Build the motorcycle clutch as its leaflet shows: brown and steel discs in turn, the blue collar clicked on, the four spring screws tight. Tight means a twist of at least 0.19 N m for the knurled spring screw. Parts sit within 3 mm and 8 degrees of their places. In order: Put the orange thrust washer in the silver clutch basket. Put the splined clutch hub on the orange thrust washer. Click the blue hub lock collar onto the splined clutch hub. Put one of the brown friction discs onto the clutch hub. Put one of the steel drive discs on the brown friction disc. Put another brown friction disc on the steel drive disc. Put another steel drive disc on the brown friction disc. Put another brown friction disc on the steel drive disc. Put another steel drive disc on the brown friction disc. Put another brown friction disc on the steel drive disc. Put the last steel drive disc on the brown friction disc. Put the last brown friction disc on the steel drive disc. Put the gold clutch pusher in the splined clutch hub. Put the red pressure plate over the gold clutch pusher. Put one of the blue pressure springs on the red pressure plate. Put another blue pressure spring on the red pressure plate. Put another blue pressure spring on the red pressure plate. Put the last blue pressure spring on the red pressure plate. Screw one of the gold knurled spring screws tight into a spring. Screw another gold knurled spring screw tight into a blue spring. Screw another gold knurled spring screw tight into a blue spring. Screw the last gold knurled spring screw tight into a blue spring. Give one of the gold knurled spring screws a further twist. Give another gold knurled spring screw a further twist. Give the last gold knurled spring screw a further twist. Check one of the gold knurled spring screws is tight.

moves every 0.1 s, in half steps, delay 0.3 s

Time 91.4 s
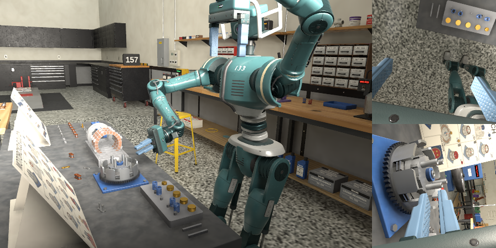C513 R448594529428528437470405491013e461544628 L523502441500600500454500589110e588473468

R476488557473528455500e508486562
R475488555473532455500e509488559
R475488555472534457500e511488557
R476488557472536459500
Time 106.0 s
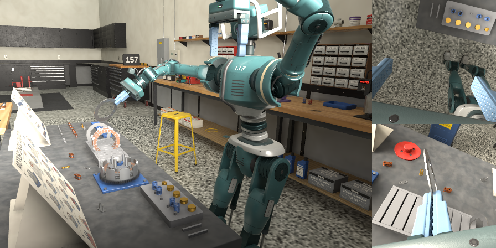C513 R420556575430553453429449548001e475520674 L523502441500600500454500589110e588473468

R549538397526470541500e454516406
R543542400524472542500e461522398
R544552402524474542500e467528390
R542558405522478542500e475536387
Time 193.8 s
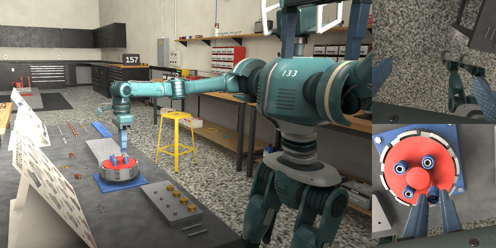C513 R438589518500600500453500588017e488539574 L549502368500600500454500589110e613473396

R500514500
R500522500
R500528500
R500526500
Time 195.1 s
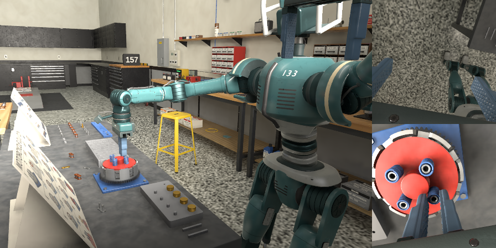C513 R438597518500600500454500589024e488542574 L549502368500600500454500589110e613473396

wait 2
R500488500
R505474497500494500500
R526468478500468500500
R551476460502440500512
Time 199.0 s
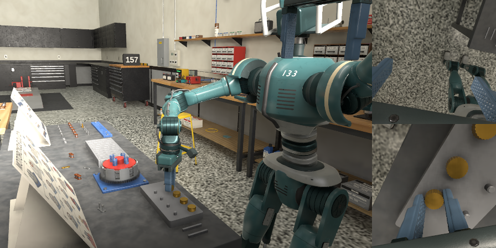C513 R485613480500600500470500405024e488550555 L549502369500600500454500589110e613473396

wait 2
R500486500
R494472501500498500500
R470458511500486500500
R442452523500472500500
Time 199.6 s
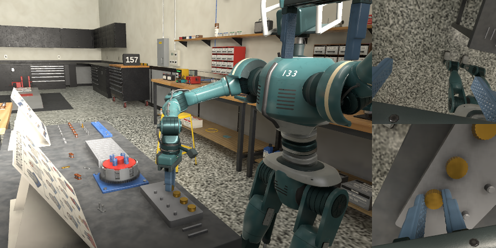C513 R485611480499600500470500404023e488550555 L548502368500600500454500589110e613473396

R415448533500458500500
R400450541500446500500
R397454542500440500500
R399458543500440502500
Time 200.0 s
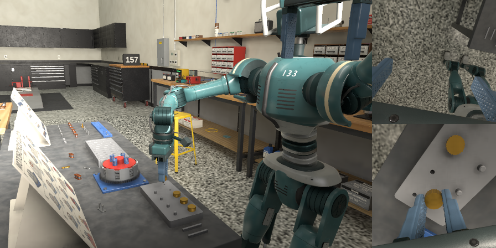C513 R471601486500600500494500400023e486544559 L549502368500600500454500589110e613473396

R399460545500440502500
R398464549502442502500e496468499
R402472548500448502500e493472489
R412480544500456502500
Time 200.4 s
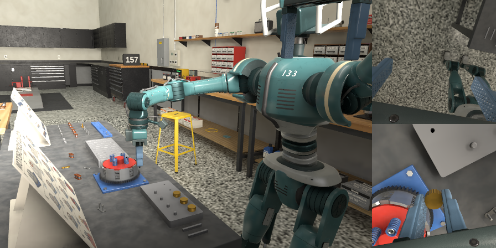C513 R452593494500600500531500405023e485538562 L549502368500600500454500589110e613473396

R441494530500470502500
R469506515500484502500
R489508505
hold
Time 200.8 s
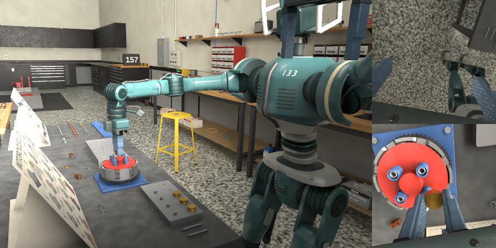C513 R435589503500600500559500419023e485533559 L548502369500600500454500589110e613473396

hold
R502504500
R502508500
R502512500
R502514498
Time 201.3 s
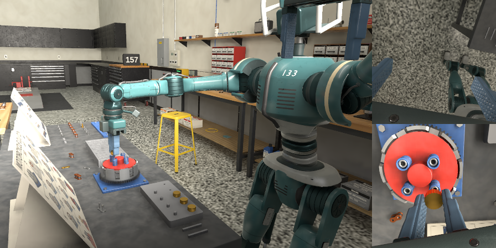C513 R433590504499600500561501421023e485534559 L549502368500600500454500589110e613473396

R500512498
R500508500
R500504500
R500502500
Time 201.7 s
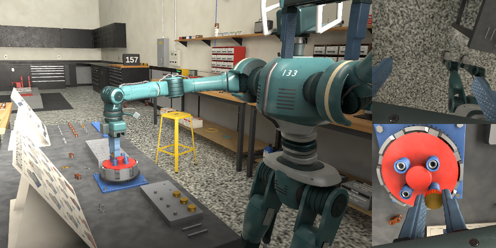C513 R433593504499600500561501421023e485535559 L549502368500600500454500589110e613473396

hold
hold
R500502500500550500500
R500502500500600500500
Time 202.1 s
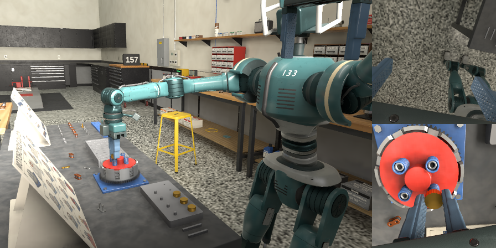C513 R433593504499600500561501421023e485535559 L549502368500600500454500589110e613473396

R500502500500620500500e500500500
R500502500500622500500
R500502500500622500500
R502502500500622500500
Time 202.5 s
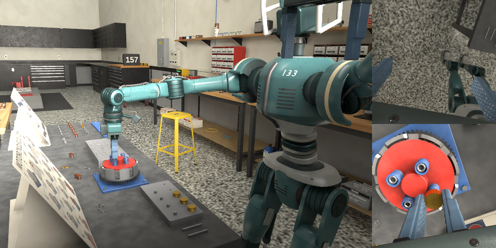C513 R433594504499600500497500400023e485536558 L549502368500600500454500589110e613473396

R502502500500622500500
R502502500500622500500e500500498
R502502500500622500500
R502502500500622498500
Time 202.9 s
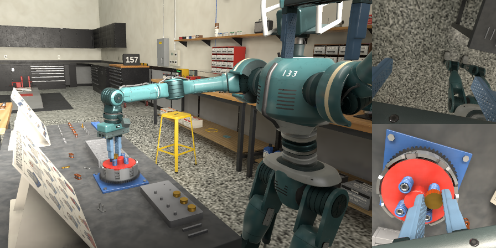C513 R433594504499600501427500431023e485537558 L549502369500600500454500589110e613473396

R502502500498622498500
R502502500498622500500e498502500
R502502500500622500500
R502502500500624498500
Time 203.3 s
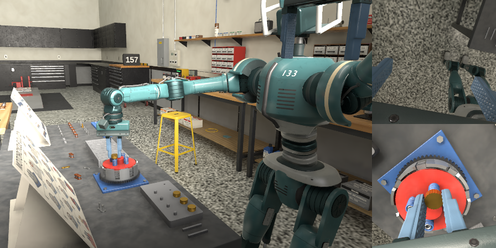C513 R434594504500600501403500524023e485538558 L549502368500600500454500589110e613473396

R502502500498622498500
R502502500498622500500
R500502500498622498500e500504502
R500502498498622498500
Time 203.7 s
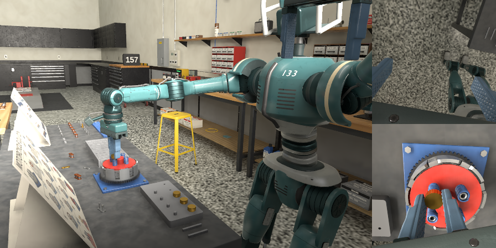C513 R434594504500600501459499591023e485539558 L549502368500600500454500589110e613473396

R500502498500622500500
R500502498498622500500e500504502
R500502498498624500500
R500502498498622500500
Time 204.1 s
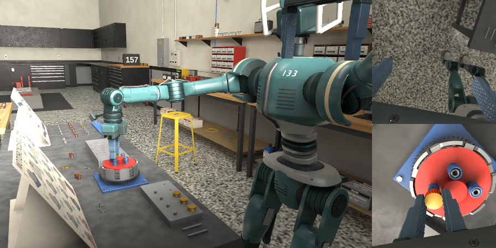C513 R434594504500600501546499589023e486540557 L549502368500600500454500589110e613473396

R500502498498622500500
R500502500498622500500e501506504
R500502500498624500500
R500502500498614500500
